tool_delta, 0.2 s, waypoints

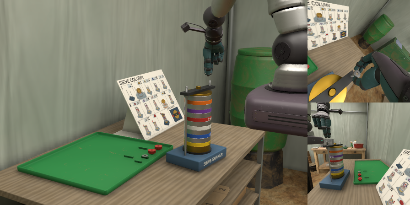R 210 212 1430, -1 100 1, 18 -1 98, 17, tips 15 30 124, 24 61 125, 7 63 125, -10 42 58, -22 41 53. Base. Camera 551, 0 23 97, 100 0 0

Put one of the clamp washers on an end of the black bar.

R488504500500500500485t501507498i499497499m500498499r500500501l501500501 B500500500
